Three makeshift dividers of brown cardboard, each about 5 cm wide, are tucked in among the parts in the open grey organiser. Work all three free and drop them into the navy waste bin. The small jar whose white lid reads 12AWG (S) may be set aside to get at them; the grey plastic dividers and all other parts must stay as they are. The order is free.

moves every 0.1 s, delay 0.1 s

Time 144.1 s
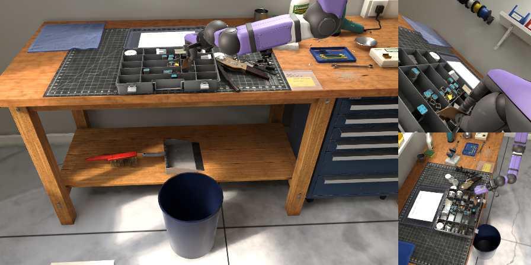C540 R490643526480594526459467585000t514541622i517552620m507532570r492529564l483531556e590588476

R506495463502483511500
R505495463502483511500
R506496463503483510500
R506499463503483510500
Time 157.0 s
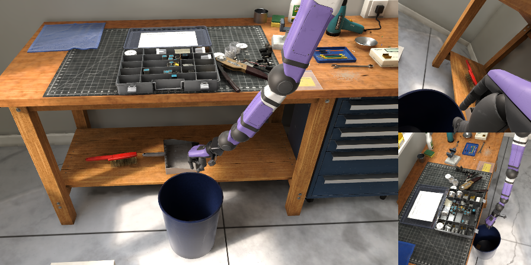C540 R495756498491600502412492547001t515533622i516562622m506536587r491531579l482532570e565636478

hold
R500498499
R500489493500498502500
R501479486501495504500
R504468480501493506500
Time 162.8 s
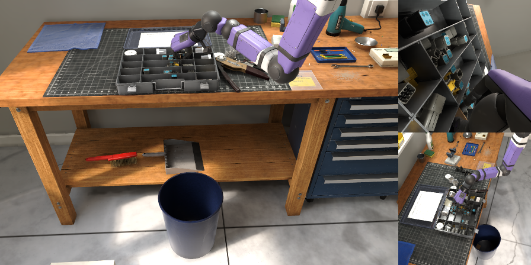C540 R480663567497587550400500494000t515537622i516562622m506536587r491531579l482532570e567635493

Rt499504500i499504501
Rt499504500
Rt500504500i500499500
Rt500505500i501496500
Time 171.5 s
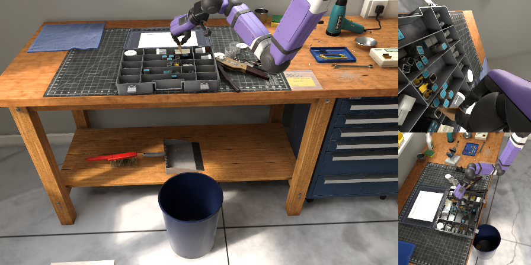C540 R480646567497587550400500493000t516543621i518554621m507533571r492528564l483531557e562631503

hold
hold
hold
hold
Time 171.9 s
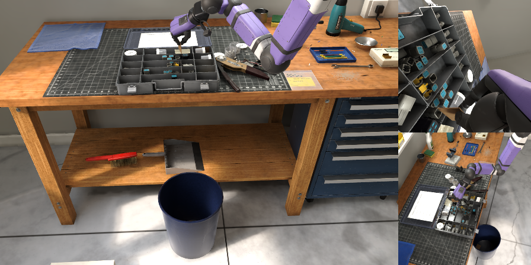C540 R480646567497587550400500493000t516543621i518554621m507533571r492528564l483531557e562631503

hold
hold
hold
hold
hold
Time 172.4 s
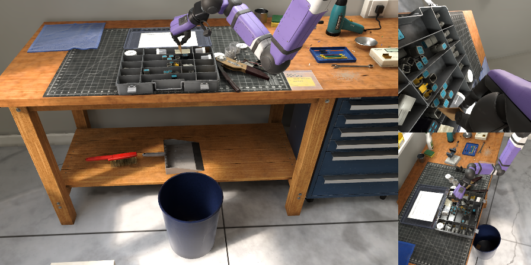C540 R480646567497587550400500493000t516543621i518554621m507533571r492528564l483531557e562631503

hold
hold
hold
hold
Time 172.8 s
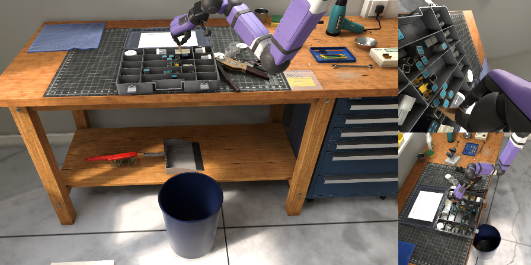C540 R480646567497587550400500493000t516543621i518554621m507533571r492528564l483531557e562631503

hold
hold
hold
hold
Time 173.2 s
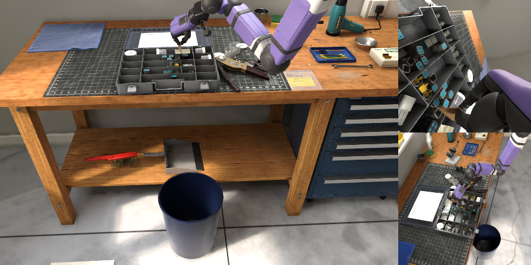C540 R480646567497587550400500493000t516543621i518554621m507533571r492528564l483531557e562631503

hold
hold
hold
hold
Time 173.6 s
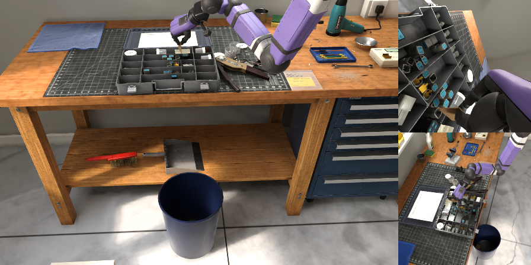C540 R480646567497587550400500493000t516543621i518554621m507533571r492528564l483531557e562631503

hold
hold
hold
hold
hold
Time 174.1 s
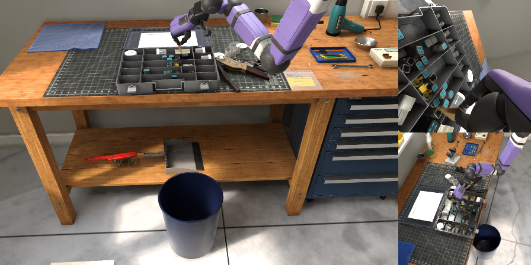C540 R480646567497587550400500493000t516543621i518554621m507533571r492528564l483531557e562631503

Rt506520490i502482492
hold
hold
hold
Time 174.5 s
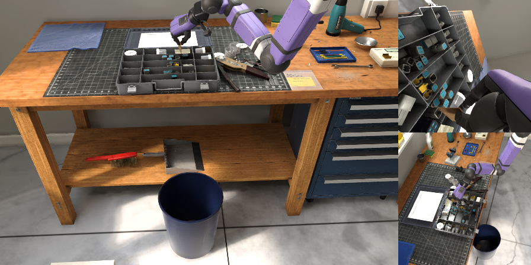C540 R480646567497587550400500493000t516543621i518554620m507533571r492528564l483531557e562631503

hold
hold
hold
R502500487498499503500i503484494
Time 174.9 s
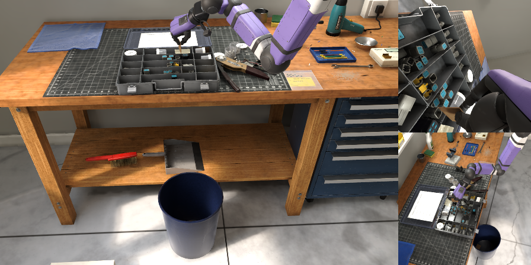C540 R480646567497587550400500493000t516543621i517554620m507533571r492528564l483531557e562631503

R505499472496497506500t506518491i502485494
R508499457494495509500t506517492i502486495
R509499450493495511500i502487495
R509500444492494512500t506517493i502488496
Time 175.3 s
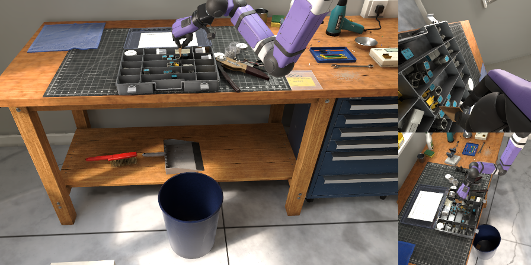C540 R481645554486588545401490489000t517543622i517554620m507533571r492528564l483531557e568634496

R509501443492494513500t505516493
R509500445492494513500
R510500444492494513500i502489496
R509499445492494513500
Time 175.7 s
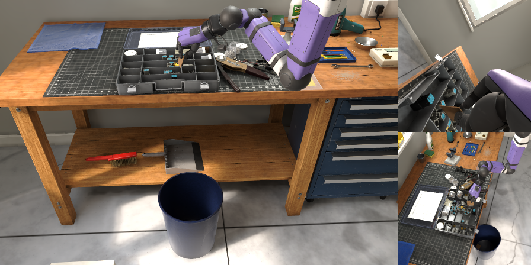C540 R484645533469589534405473484000t517542622i517554620m507533571r492528564l483531557e577637483

R509500445492494513500
R508500445492494513500
R509501445492494513500
R509507446492495512500
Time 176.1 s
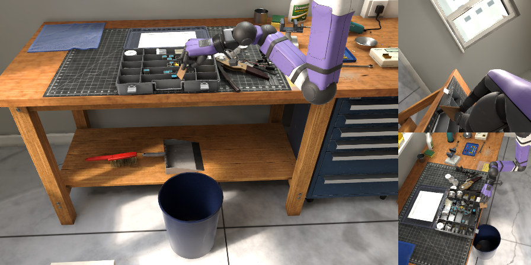C540 R487645509451584521413454480000t517543622i517554620m507533571r492528564l483531557e591636464

R508515449491497510500
R507529459491500506500
R506542471492503501500
R505551485493506497500
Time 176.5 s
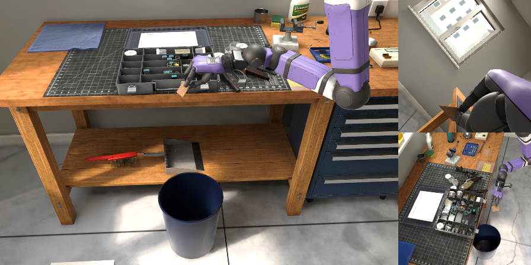C540 R490653487439579508421441484000t517543622i517554620m507533571r492528564l483531557e613629453

R504555495495508494500
R503556500495509492500
R502556501495509491500
R502556501495509491500
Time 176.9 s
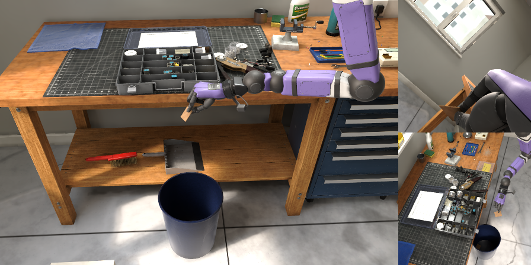C540 R492676484447585507415447498000t517543622i517554620m507533571r492528564l483531557e619629463

R502556501495509491500
R502556500495509492500
R501556500495509492500
R502556501495509491500
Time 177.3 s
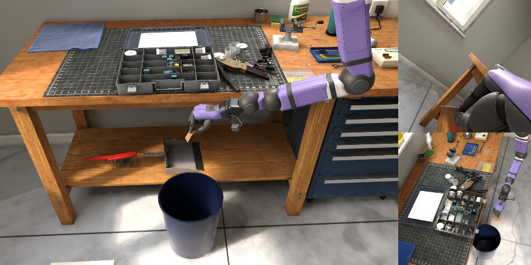C540 R493700484459591507410458513000t517543622i517554620m507533571r492528564l483531557e614632474

R502555502495509491500
R502555503495509491500
R501556505495509491500
R500555510496509491500
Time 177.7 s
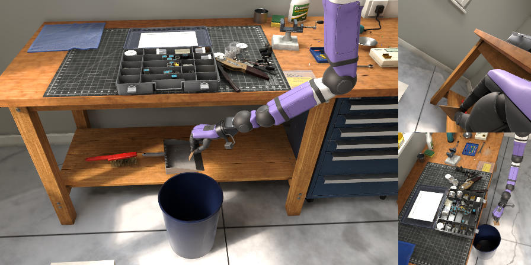C540 R495723485471596504408471527000t517543622i517554620m507533571r492528564l483531557e601636476

R499553516497510491500t503516493
R498551522497510490500
R497548525498509490500
R497539523499507492500
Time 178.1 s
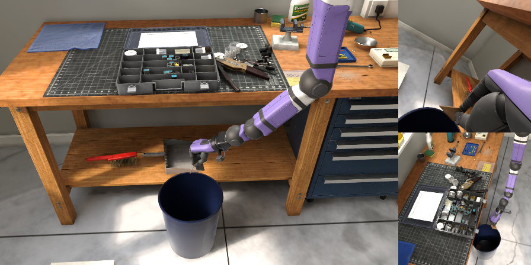C540 R495743491482598502410483539000t516543622i517554620m507533571r492528564l483531557e586638476

R499529518499505493500
R502517510499503496500
hold
hold
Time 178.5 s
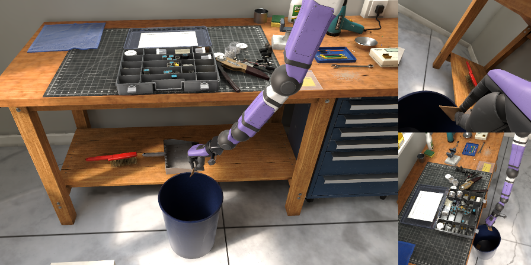C540 R494755499491600502412491547000t516543622i517554620m507533571r492528564l483531557e566636478

hold
hold
hold
R500500500
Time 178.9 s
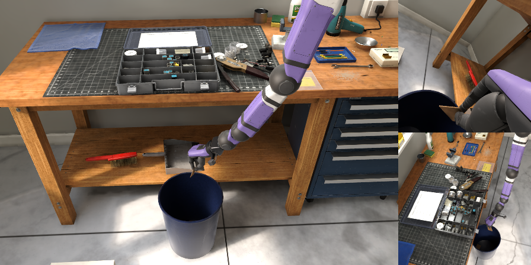C540 R494755498491600502412491547000t516543622i517554620m507533571r492528564l483531557e566636478

hold
hold
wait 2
R500502500e500502500
R500507500e500507500
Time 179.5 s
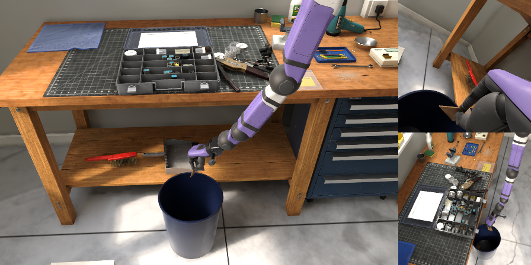C540 R494755498491600502412491547000t516543622i517554620m507533571r492528564l483531557e566636478

R500513500e501513500
R500519500e500519500
R500524500e494521500
R500528500e482519502
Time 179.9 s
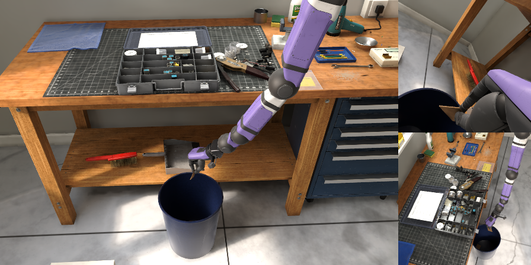C540 R494762498491600502412491547000t516543622i517554620m507533571r492528564l483531557e564643478

R499526500e487519501
R499524500e492520501
R502523500500500499500e498522500
R501521500e502522499
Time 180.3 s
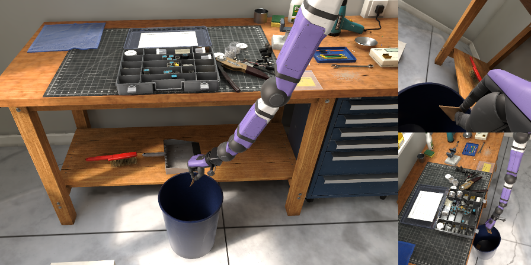C540 R495773498491600502412492547000t516543622i517554620m507533571r492528564l483531557e560651479

R499520500e501521500
R500520500e502521500
R499521500e499521500
R500522500e500522500
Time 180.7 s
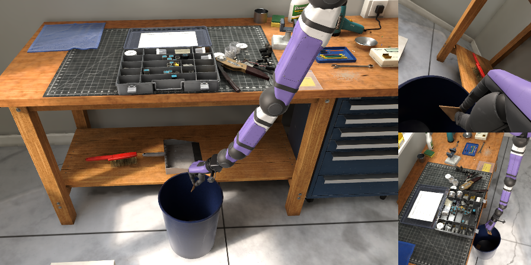C540 R494781498492600502412492547000t516543622i517554620m507533571r492528564l483531557e560660479

R500521500e502523499
R500520500e504522499
R501521500e501521500
R500521500e498521500
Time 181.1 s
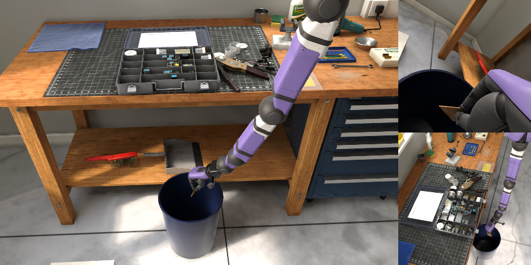C540 R494789498492600502412492547000t516543622i517554620m507533571r492528564l483531557e561667478

R499520500e500521500
R499519500e504522499
R500517500e514524498
R501512500e518522498
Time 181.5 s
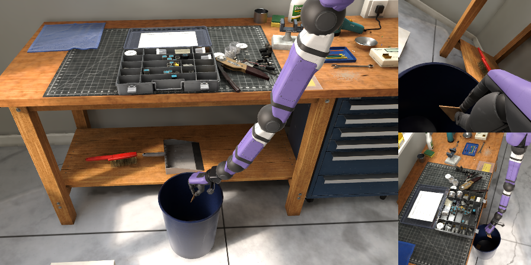C540 R494797498492600502412492547000t516543622i517554620m507533571r492528564l483531557e561676478

Re512512498
hold
hold
hold
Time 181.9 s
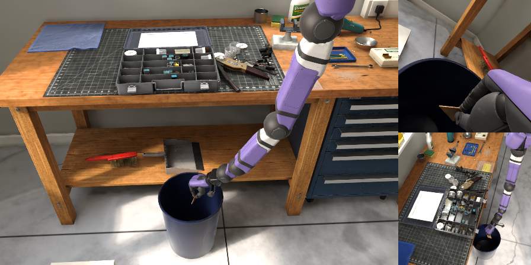C540 R494800498492600502412492547000t516543622i517554620m507533571r492528564l483531557e566681478

hold
hold
hold
Rt502512495i501493497r500500499
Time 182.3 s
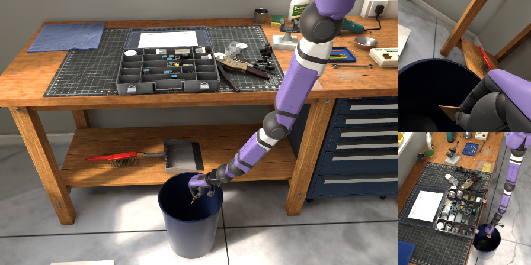C540 R494800498492600502412492547000t516543622i517554620m507533571r492528564l483531557e566681478

Rt500503499i500498500l501500500
Rt500499500i500501500r499500500l499500500
Rt501498500i500502501r499500500l500500501
Rt501497500i500503501r500500499l500500501
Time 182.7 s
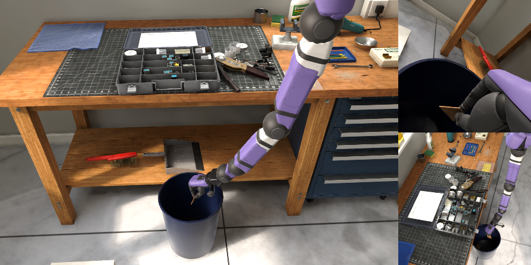C540 R494800498492600502412492547000t516541622i517555621m507533571r492528564l483531556e566681478

Rt500496500i499504501m500500501r500500501
Rt500493500i499506501m500501508r500501505l501500506
Rt499494500i499505501m500502509r500501506l501499507
Rm500502509l500501507
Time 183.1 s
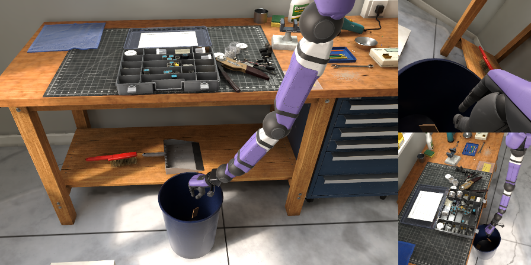C540 R494800498492600502412492547000t516537622i516559622m507533572r492528566l482530558e566681478

Rm499502508r500502505l500501504
Rm499502507r500502505l500501503
Rl500501502
Rm500501503r500501504l500501506
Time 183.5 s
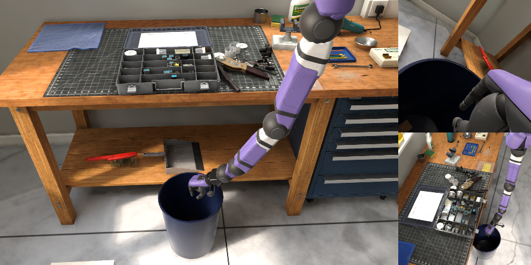C540 R494800498492600502412492547001t515533622i516562622m506536585r492531575l482531565e566681478

hold
Rl500501504
hold
R500499500
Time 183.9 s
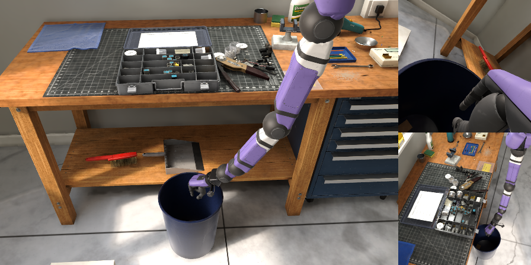C540 R494800498492600502412492547002t515533622i516562622m506536586r492532578l482532570e566681478

R500495500e499495500
R500490500e498489500
R500484500e497483500
R500480500e500480500
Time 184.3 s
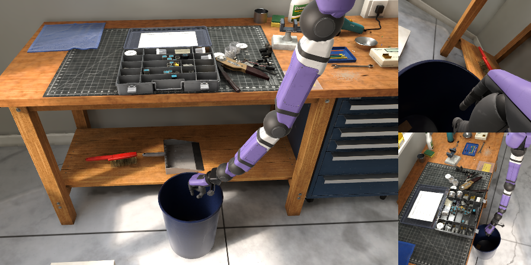C540 R494798498492600502412492547002t515533622i516562622m506536587r492532578l482532570e566679478

R501476500e506479499
R501473500e511480499
R501474500e508479499
R500475500e504478499
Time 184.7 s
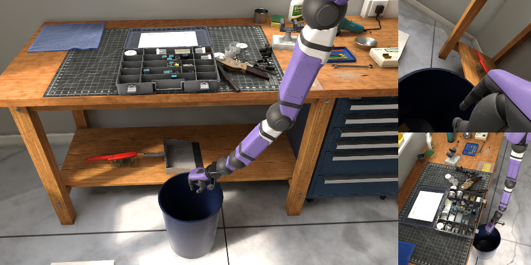C540 R494788498492600502412492547002t515533622i516562622m506536587r492532578l482532570e569671477

R499477501e501478500
R500479500e498478500
R501480500e498478500
R499478500e500478500
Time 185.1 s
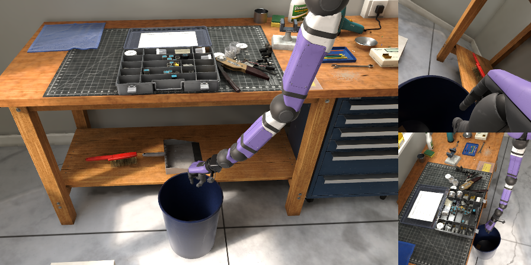C540 R494779499492600502412492547002t515533622i516562622m506536587r492532578l482532570e570662477

R499478500e499478500
R500478500e499478500
R500478500e500478500
R500479500e499478500
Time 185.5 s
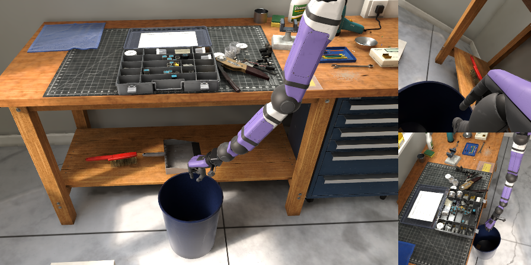C540 R494768498492600502412492547002t515533622i516562622m506536587r492532578l482532570e570650477

R501479500e499478500
R500479500e498478500
R500477500e501478500
R500477500e501478500
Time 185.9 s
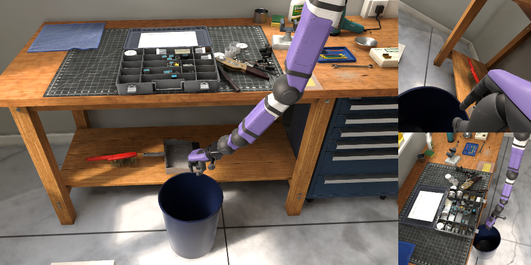C540 R494761498492600502412492547002t515533622i516562622m506536587r492532578l482532570e569643477

R500478500e500478500
R500480500e498478500
R500479500e499479500
R500479500e498478500
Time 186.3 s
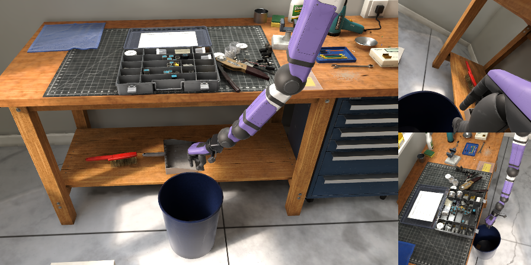C540 R494751498492600502412492547002t515533622i516562622m506536587r492532578l482532570e569634477

R500482500e492477501
R499486500e486478501
R499491500e491486501
hold
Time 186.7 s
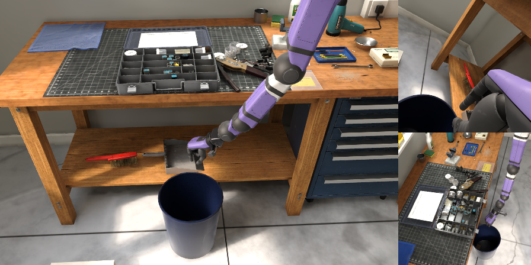C540 R494743498492600502412492547002t515533622i516562622m506536587r492532578l482532570e565624478

R501500500
hold
hold
hold
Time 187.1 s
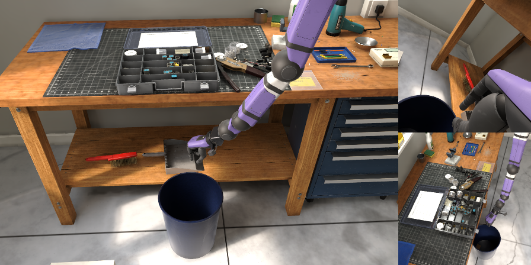C540 R494743498492600502412492547002t515533622i516562622m506536587r492532578l482532570e566624478

R500488493501498502500t499497500i499503500
R500476486501496505500
R505466478501494507500t500498500
R504457476501493509500
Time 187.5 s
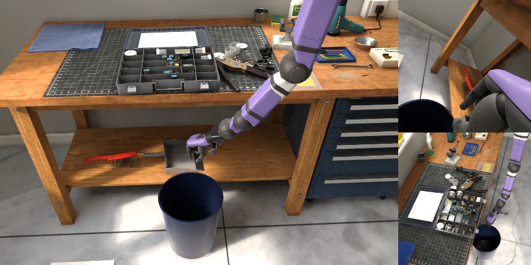C540 R494739496489599502411489544005t515531622i515564623m506536587r492532578l482532570e575625476

R504450476501493510500
R505448481501495510500
R505447488501497511500
R505446492501499511500
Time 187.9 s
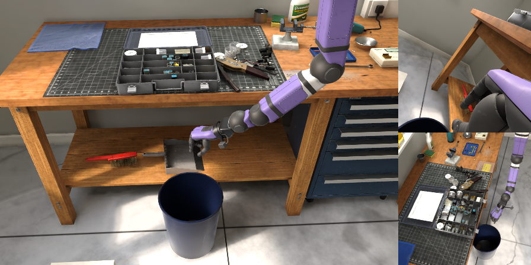C540 R495716486474597503410475536006t515530622i515565623m506536587r492532578l482532570e602623478

R507446496500501511500
R506445498500502511500
R506445500500503511500
R506446500500503511500
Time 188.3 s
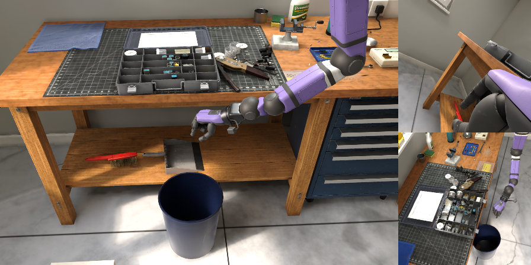C540 R497696485462592503414463536006t515530622i515565623m506536587r492532578l482532570e613620482

R506446501499503511500
R506446502500503511500
R506447505500504510500
R505448510500506509500
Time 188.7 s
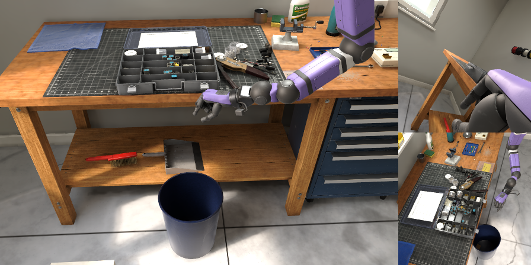C540 R500674485449586505422451540006t515530622i515565623m506536587r492532578l482532570e620615493

R505451519500509507500
R504456528500512505500
R504465538500515501500
R503474546499517498500
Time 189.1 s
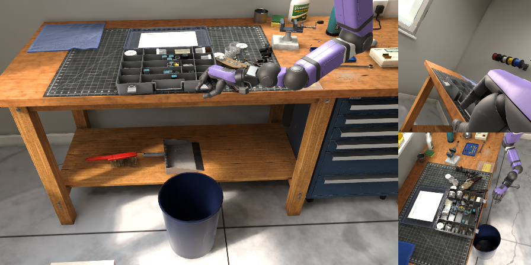C540 R501653492441580511433444548006t515530622i515565623m506536587r492532578l482532570e622612501

R502484549499517496500
R501491551499517495500
R500496552499518493500
R499499552499518493500
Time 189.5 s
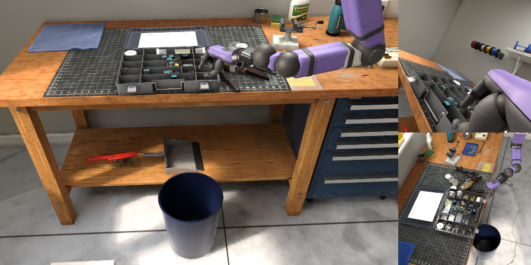C540 R503645512450583523443448564006t515530622i515565623m506536587r492532578l482532570e625615483

R499500552499517493500
R500501552499517492500
R500500552499518492500
R499500551499518492500
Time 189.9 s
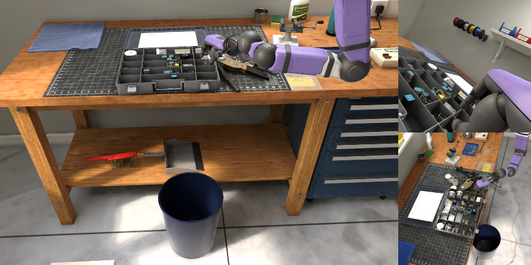C540 R504645534466588532456455578006t515530622i515565623m506536587r492532578l482532570e609621472

R500500551498517492500
R499500549498516492500
R499500540499514494500
R499501527500510496500
